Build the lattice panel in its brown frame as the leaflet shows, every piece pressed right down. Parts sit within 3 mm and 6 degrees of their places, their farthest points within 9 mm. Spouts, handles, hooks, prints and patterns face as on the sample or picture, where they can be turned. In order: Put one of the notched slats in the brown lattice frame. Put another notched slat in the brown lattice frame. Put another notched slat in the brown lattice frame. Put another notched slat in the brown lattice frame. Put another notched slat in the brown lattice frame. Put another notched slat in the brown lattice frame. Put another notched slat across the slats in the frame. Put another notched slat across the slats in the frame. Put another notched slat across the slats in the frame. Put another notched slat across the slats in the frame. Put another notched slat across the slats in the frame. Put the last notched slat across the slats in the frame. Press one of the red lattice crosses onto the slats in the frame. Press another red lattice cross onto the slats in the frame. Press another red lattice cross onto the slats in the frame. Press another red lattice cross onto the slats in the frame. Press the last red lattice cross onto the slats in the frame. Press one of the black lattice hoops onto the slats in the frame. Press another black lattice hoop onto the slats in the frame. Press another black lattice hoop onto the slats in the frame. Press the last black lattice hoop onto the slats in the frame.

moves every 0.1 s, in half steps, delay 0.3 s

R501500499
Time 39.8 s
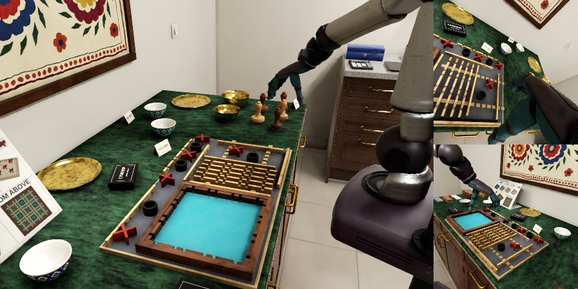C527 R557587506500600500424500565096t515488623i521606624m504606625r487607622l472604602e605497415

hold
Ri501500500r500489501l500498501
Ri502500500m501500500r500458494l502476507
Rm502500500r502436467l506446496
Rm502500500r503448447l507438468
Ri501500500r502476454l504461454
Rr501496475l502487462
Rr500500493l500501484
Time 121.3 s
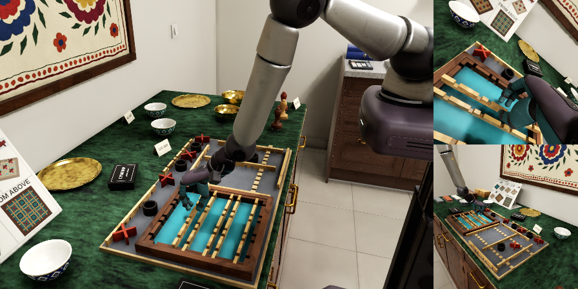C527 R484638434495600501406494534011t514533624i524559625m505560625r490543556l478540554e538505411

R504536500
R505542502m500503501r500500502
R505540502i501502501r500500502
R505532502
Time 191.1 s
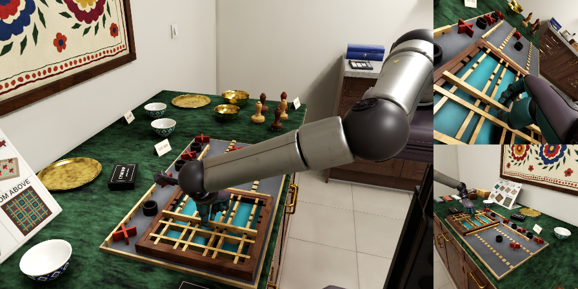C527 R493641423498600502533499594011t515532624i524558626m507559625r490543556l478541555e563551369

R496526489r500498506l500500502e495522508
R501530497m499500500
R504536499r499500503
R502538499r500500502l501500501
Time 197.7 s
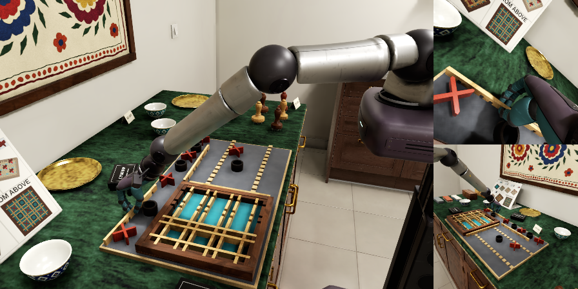C527 R438648443500600500405500532003t515538624i523556625m506556625r490540563l479539556e530539418

R504420500
R504438500r500501498l500501498
R503464501
hold
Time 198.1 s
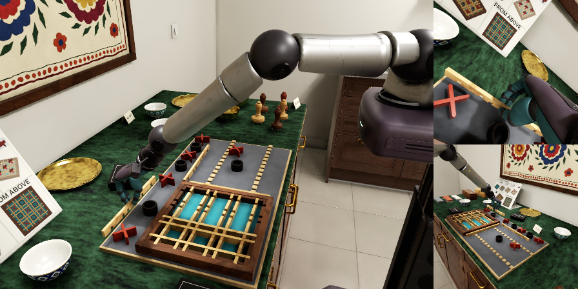C527 R438638443500600500405500532003t515538624i523556625m506556625r490540559l479540554e530530417

Rr499501499l500501499
hold
hold
Rr500501499l501499502
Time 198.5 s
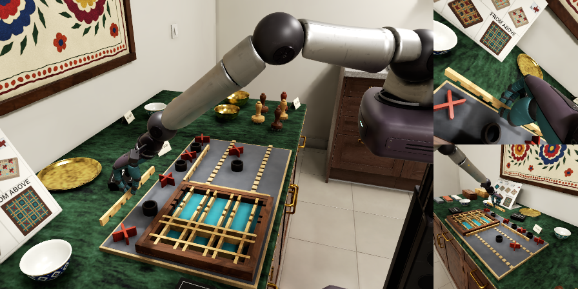C527 R438631443500600500405500532003t515538624i523556625m506556625r491541558l479541552e531523417

hold
hold
Rl501499502
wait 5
R525498499500504500500
R547498495500512500500
R565498491500524500500
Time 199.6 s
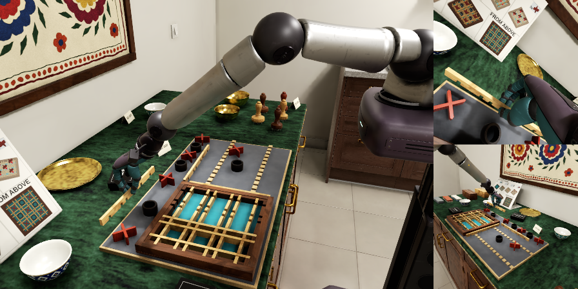C527 R438631443500600500405500532003t515538624i523556625m506556625r490542557l479540554e531523417

R569498491501536502500
R566498493501544502500
R562498494501548502500e547550380
R560496495503548501500
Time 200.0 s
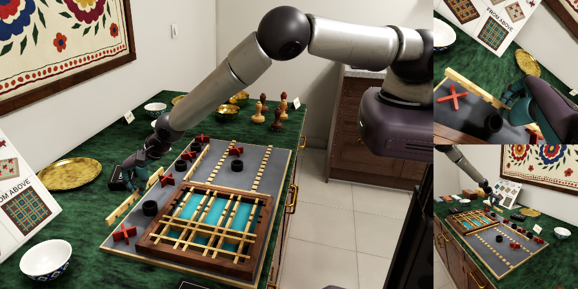C527 R445631442500600500408500540003t515538624i523556625m506556625r490542557l479540554e533520412

R560496495503548501500
R560496495503548501500
R560496495502548499500
R560498495502548499500
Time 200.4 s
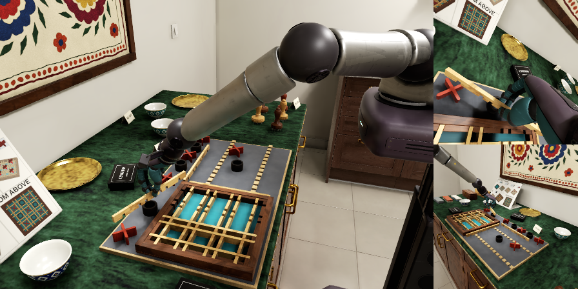C527 R454631441499600500420499561003t515538624i523556625m506556625r490542557l479540554e540526393

R559498493500548500500
R560498495501548502500
R560498495503548501500
R560498495502548499500
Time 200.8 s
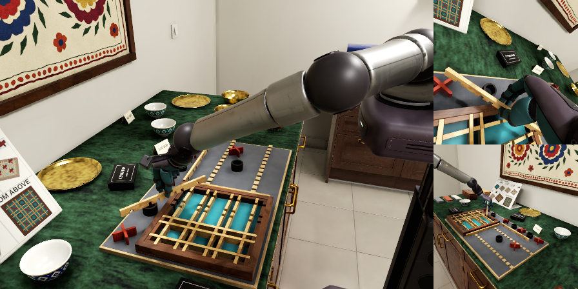C527 R465631440499600501443498582003t515538624i523556625m506556625r490542557l479540554e549535380

R561498492502548499500
R560498495502550499500
R559498493502550499500e523526483
R559500493502548499500e520522486
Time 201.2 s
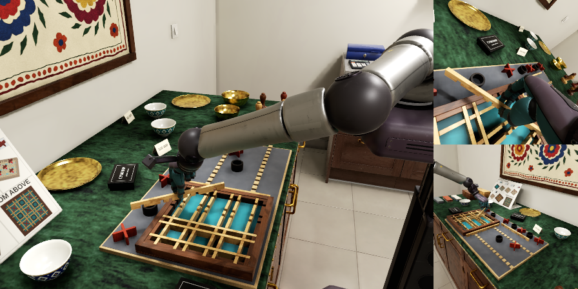C527 R475631439499600502468497595003t515538624i523556625m506556625r490542557l479540554e556541373

R560502495500548500500e515520490
R560504495500548500500
R562510494500546500500
R560520495502542499500
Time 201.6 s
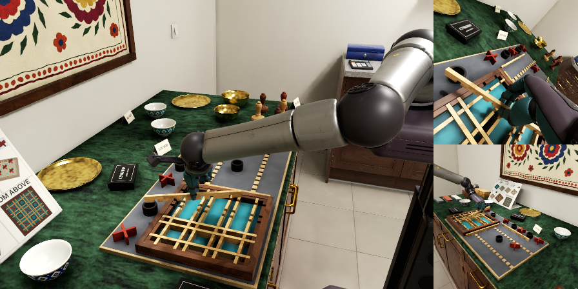C527 R484631438500600504496496600003t515538624i523556625m506556625r490542557l479540554e560545370

R555530494501534497500
R539536496499522498500
R523534498
R509522501500504500500
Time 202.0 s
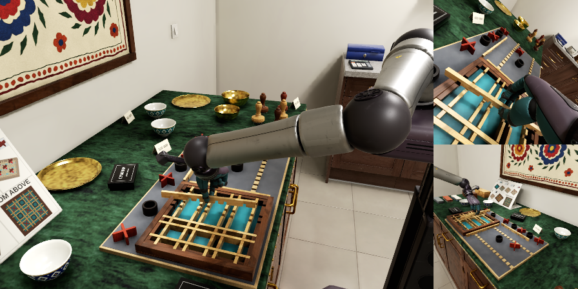C527 R493632437500600504520496598003t515538624i523556625m506556625r490542557l479540554e562547368

R504510500
hold
hold
R503504501498500501500
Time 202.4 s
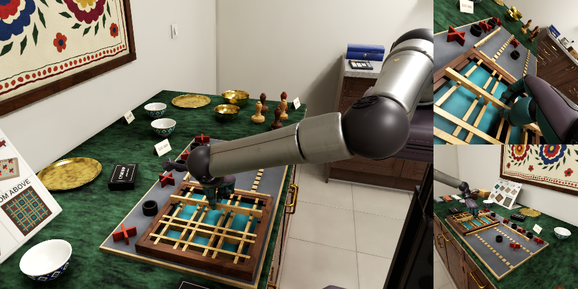C527 R498638436501600504529496595003t515538624i523556625m506556625r490542557l479540554e563550369

R502510499
R502512499497500503500
R501510502
R501508502498500501500
R500506504
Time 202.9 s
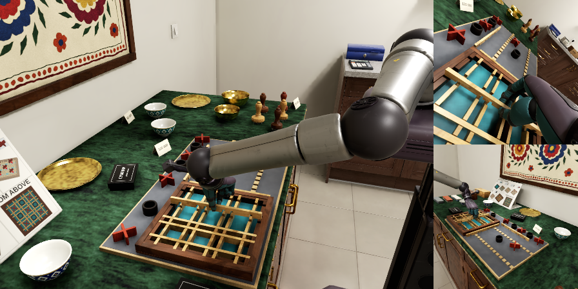C527 R498640436501600503530496595003t515538624i523556625m506556625r490542557l479540554e562550369

R501506502
R501506502
R503508501501500502500
R503508501501500504500
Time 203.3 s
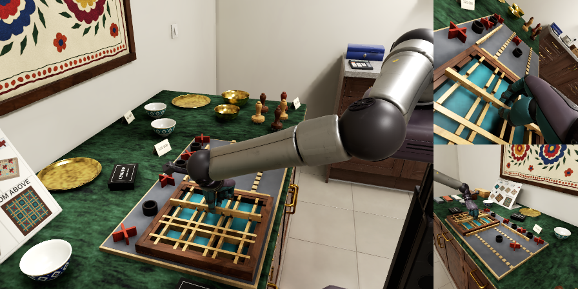C527 R498641436501600503530497595003t515538624i523556625m506556625r490542557l479540554e562551369

R504508500
R504508500501500504500
hold
hold
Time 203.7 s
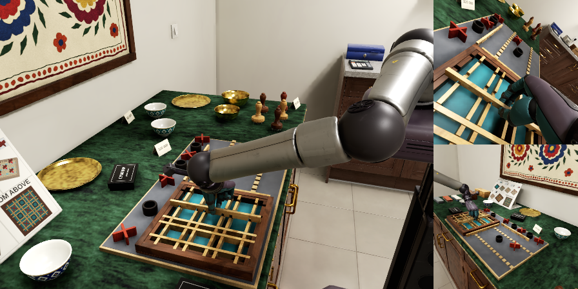C527 R497642436500600503530497595003t515538624i523556625m506556625r490542557l479540554e562552370

hold
R502502499t501508498i499496499m500496499l500499501
R502498499t500501500i500499500m500499500l500500501
R502496499t500498500i500502500m500502500l500501500
R502490499t500496500i500504500m500504500l500501500
R502474499e506494493
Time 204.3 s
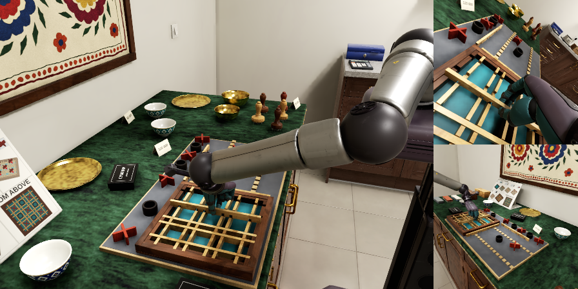C527 R498643436499600504530497595003t515538624i523556625m506556625r490542557l479540554e563552369

R501458497
R498466488496502500500r500498502l501500501
R494486479492504496500t500499500r500498506l500500502
R494512483
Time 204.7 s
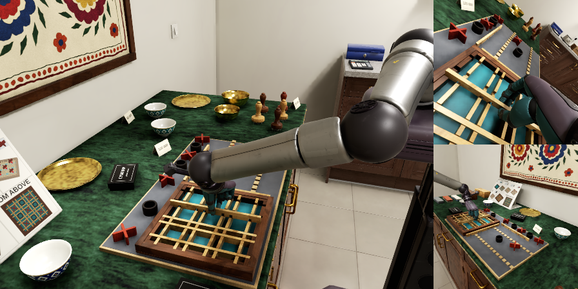C527 R497641436499600504530497595010t515535624i523560626m506560625r490542556l478540555e563552369

R497526491l500500502
R501532497m500501500r500500502
R504536499498500501500r500500502l500500502
R504540500i501501500r500500502
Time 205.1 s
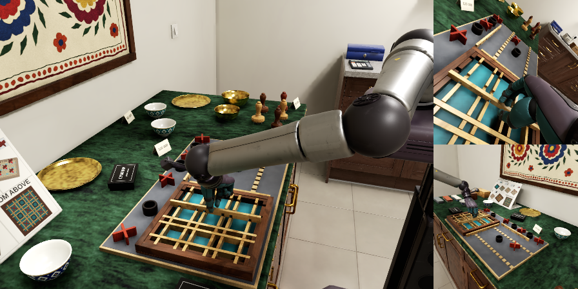C527 R496638433500600501531499595012t515533624i523561626m506560625r490540561l478540556e562549369

R503536501r500500502l501500501
R502532499r500500502l501499501
Ri501504501
Ri501505502
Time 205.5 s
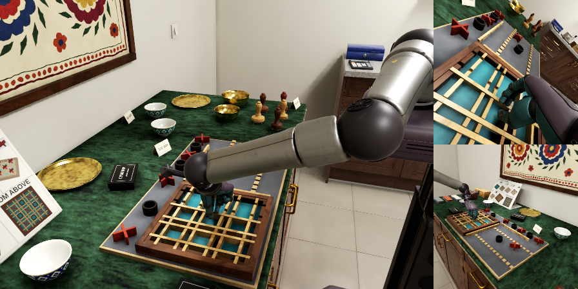C527 R496643433500600501532499595012t515533624i523559625m506561625r490540564l478540558e561552370

Ri501507503m501504502
Rm501504503
Ri502508503m501505503
Ri502509503m500505503
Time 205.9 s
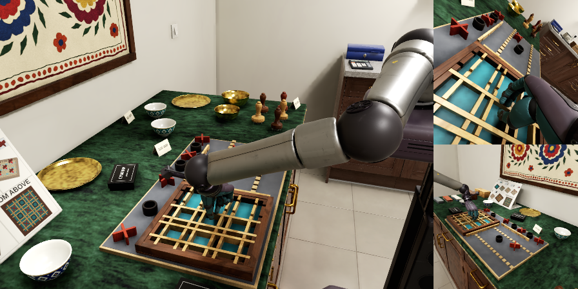C527 R497644434500600502532498595010t515533624i523557623m506558623r490540566l479539559e561553370

Ri502509504m500505504
R501508497i502510504m500505504
R500476504i502510504m500506504e502482495
R496456525496494500500i502510503e497474497
R492450558498482501500
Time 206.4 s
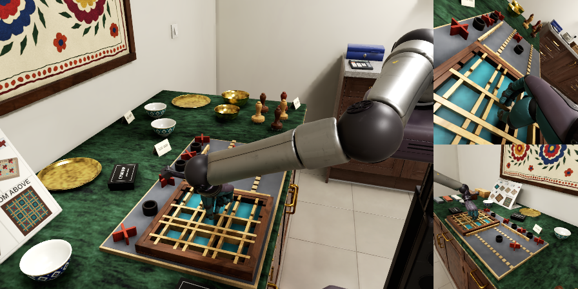C527 R496643433500600502531498595011t515533624i523558624m506560624r490540566l479539559e561553370

R489458579498470501500i499496498m500498498
R488476583500460500500i499494498m500496498
R489490579500456500500i499494498
R488496577501454502500m500498499
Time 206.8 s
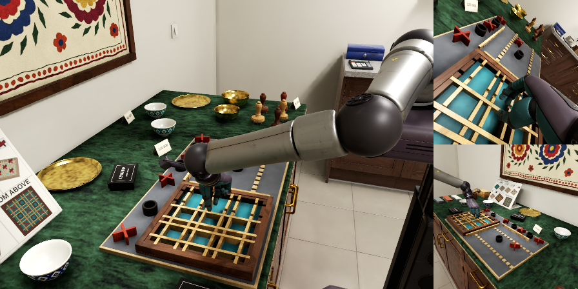C527 R495638438500600500526500597018t515533624i525568628m506565628r490540566l479539559e561549370

R489498574501452502500
R490498576501452502500
R489498574501450502500
R489498574501452502500e445442559
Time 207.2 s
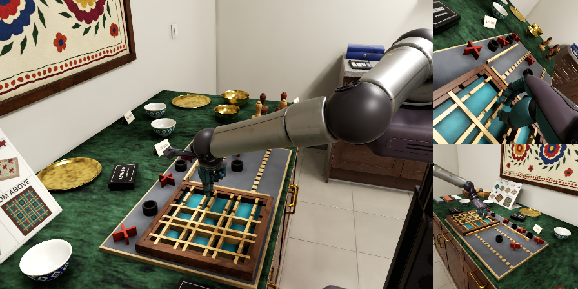C527 R493636451500600500501500600013t515533624i524561626m506561626r490540566l479539559e557545373

R489498574500452500500
R490498576500452500500
R490500576500452500500
R491500578500452500500
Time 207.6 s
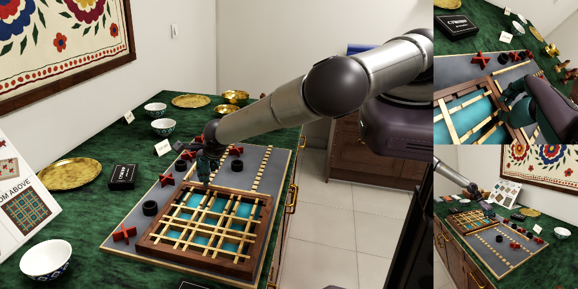C527 R490636464500600499473501596013t515533624i524561626m506561625r490540566l479539559e549537380

R488496577503450501500e451376748
R485492576501450502500e480404751
R484492572501450504500e504436735
R484492572499450503500
